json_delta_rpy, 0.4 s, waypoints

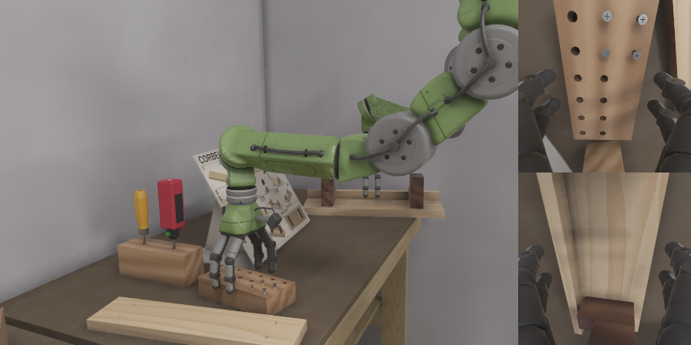R 443 -561 92, 5 -18 -98, -26 95 -19, 126, tips 18 -74 147, 18 74 146, -18 74 146, -18 -74 146. L 493 187 51, 0 0 -100, 20 98 0, 107, tips 18 62 147, 18 -61 147, -18 -62 146, -18 62 147. Base. Camera 22 981 420, 47 -87 -17, -88 -47 -4

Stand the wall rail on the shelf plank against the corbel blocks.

{"right": {"position": {"x": 0.0, "y": 0.2, "z": 0.1}, "thumb": {"thumb_x": 0.0, "thumb_y": 0.1, "thumb_z": -0.6}, "index": {"index_x": 0.0, "index_y": -0.1, "index_z": 0.1}, "middle": {"middle_x": 0.0, "middle_y": -0.1, "middle_z": 0.1}, "ring": {"ring_x": 0.0, "ring_y": 0.1, "ring_z": 0.1}}, "left": {"position": {"x": 0.0, "y": -0.6, "z": -19.7}, "rotation": {"roll": 0.0, "pitch": -0.1, "yaw": 0.0}, "thumb": {"thumb_x": 0.0, "thumb_y": 0.6, "thumb_z": 0.4}, "index": {"index_x": 0.0, "index_y": -0.4, "index_z": -0.1}, "middle": {"middle_x": 0.0, "middle_y": 0.1, "middle_z": 0.5}, "ring": {"ring_x": 0.0, "ring_y": 0.5, "ring_z": 0.5}}}
